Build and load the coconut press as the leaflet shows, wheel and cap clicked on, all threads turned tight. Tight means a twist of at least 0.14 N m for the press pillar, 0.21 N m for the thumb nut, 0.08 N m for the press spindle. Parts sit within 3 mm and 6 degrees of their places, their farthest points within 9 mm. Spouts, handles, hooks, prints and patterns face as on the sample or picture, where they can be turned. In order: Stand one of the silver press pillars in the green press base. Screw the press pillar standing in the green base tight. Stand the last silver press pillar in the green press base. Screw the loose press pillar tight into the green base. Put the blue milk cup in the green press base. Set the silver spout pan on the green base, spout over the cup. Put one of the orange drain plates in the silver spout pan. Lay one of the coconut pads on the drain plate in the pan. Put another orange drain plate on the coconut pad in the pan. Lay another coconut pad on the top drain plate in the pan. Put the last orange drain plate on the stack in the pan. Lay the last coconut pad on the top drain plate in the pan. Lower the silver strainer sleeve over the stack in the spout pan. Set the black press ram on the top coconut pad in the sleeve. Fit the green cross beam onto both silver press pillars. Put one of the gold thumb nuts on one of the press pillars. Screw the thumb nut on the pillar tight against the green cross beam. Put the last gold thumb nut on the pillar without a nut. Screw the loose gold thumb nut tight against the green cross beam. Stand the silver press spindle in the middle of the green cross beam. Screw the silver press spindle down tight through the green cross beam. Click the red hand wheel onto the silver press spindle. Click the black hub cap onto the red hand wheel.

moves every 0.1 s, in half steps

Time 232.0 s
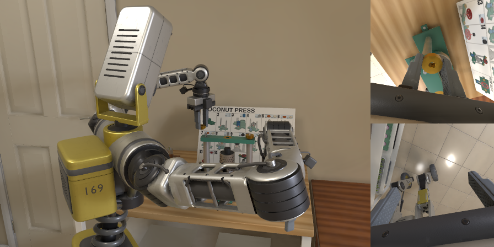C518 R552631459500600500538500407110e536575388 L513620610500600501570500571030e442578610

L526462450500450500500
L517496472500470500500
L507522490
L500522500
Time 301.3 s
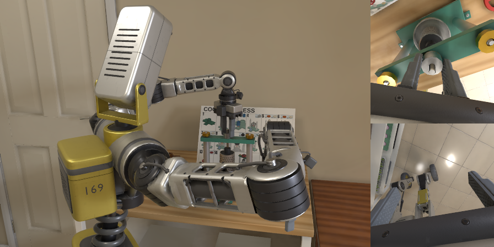C518 R552631459500600500538500407110e536575388 L537627600500600500558500418032e466581604

hold
L500498500500508500500
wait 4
L500500500
hold
hold
L500500500500504500513
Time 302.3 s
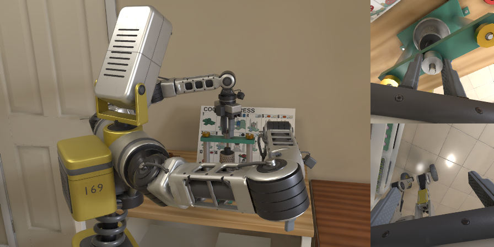C518 R552631459500600500538500407110e536575388 L537627600500600500554500416031e466581604

hold
hold
hold
L500492500
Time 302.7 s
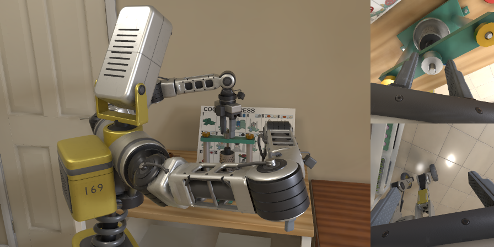C518 R552631459500600500538500407110e536575388 L537626600500600500553500415044e466581604

L500476500
L496454498
L491434496
L469448486
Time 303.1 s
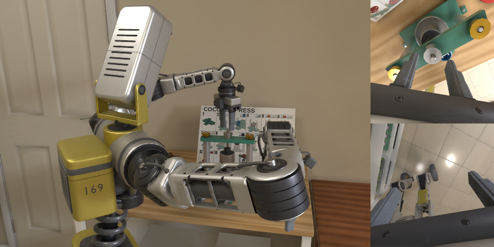C518 R552631459500600500538500407110e536575388 L536617600500600500553500415044e466577604

L432494470
L406530461e415516535
L399542458e410518530
L399542456e413520523
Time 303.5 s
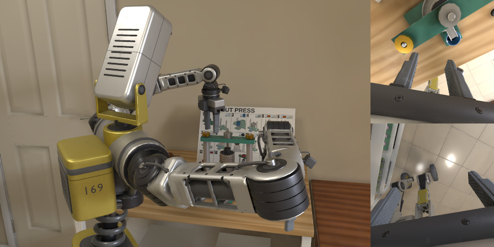C518 R552631459500600500538500407110e536575388 L519620592501600500553500415044e450579609

L400542454
L405538458
L416534463
L434528471
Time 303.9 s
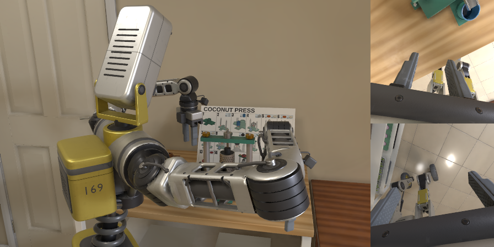C518 R552631459500600500538500407110e536575388 L499628583501600500553500415044e433584612

L454520480
L474512489
L489506495
hold
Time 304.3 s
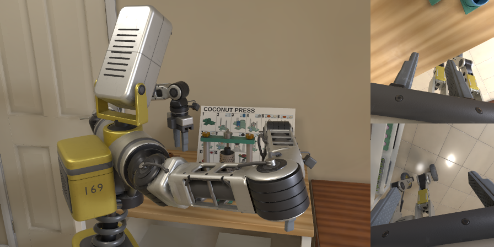C518 R552631459500600500538500407110e536575388 L492631580500600500553500415044e428586612

hold
hold
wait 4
L500502500 B500500502
B500500509
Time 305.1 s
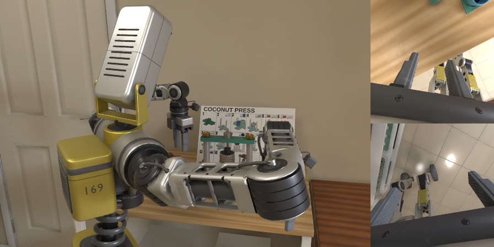C518 R552631459500600500538500408110e536575388 L491631580500600500553500415044e428586612

L500500500 B500500518
B500500528
B500500537
R501500503 L499500502 B500500545
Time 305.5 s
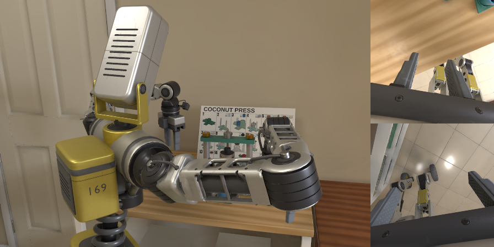C518 R554631469500600500547500412110e543575396 L482631583500600500561500421044e418586610

B500500552
B500500559
L498500499 B500500566
B500500571
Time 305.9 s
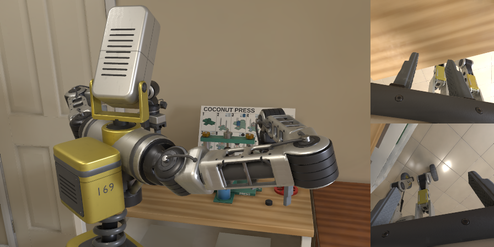C518 R555631489500600500562500422110e557575414 L462631588500600500575500434044e395586602

B500500575
B500500578
B500500579
B500500580
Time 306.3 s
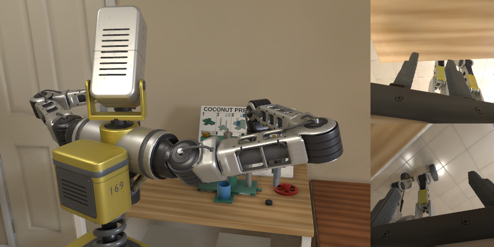C518 R550631514500600500579500439110e570575442 L437631589500600500588499453044e368586586

B500500580
B500500578
B500500575
B500500571
